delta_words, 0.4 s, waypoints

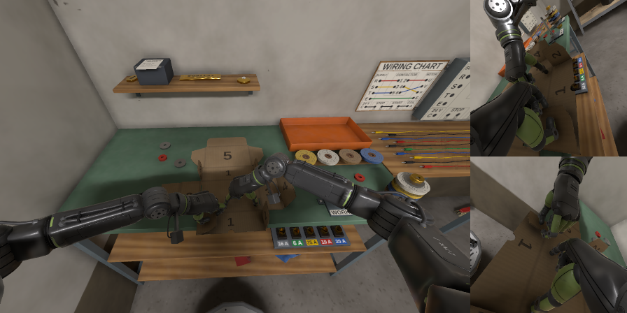R 16 581 356, -2 100 0, -100 -2 2, 68, tips 15 -12 123, 15 99 125, 6 44 75, -10 40 66, -21 39 60. L -77 582 303, 15 99 8, -88 17 -45, 9, tips 18 -31 106, 17 -66 108, 6 -44 74, -10 -41 66, -22 -39 60. Base. Camera 595, 0 69 72, 100 0 0

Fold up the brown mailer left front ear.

R right 2 down 16 near 5 tipnear 1 tipright 3 close 14t502504501i503493502m500500500r500499501l501500500 L left 4 up 3 tipnear 1 tipleft 1 open 3t499504502i500502499m500500500r500500500l500500500 B500500500
